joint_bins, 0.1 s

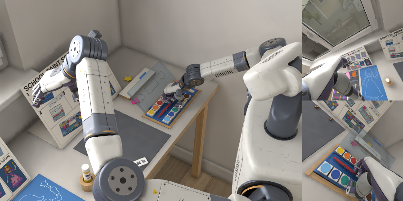R joints -34 73 6 96 49 -36 39, 401 -562 13, -9 3 -100, 94 -34 -9, 12, tips 17 28 107, 18 65 106, 6 43 74, -10 41 65, -22 39 59. L joints 109 9 -73 70 69 -97 57, 625 -9 519, 0 0 -100, -100 0 0, 96, tips 15 12 123, 21 -106 124, 4 -106 125, -13 -107 122, -28 -104 102. Torso joints 660. Base. Camera 204 746 1310, 16 -70 -69, -98 -21 -1

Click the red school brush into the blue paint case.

131 128 124 126 129 129 127 31 128 128 128 128 128 128 128 128 128 128 128 128 128 128 128 128 128 128 127 128 128 128 255 128 128 128 128 128 128 128 128 128 128 128 128 128 128 128 128 128 128 128
